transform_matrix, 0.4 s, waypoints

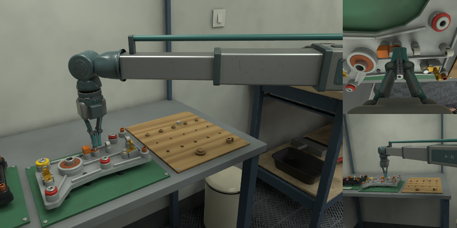R 718 -586 82, 0 0 -100, -100 -1 0, 0. Base. Camera 916 139 464, -50 -78 -38, -84 55 -1
matrix: 0.009 -1.000 0.000 0.718 -1.000 -0.009 -0.003 -0.586 0.003 0.000 -1.000 0.082; gripper: 0.000
base: 0.000 0.000 0.000

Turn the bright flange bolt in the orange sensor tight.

matrix: 0.464 -0.886 0.001 0.718 -0.886 -0.464 -0.002 -0.586 0.002 0.000 -1.000 0.077
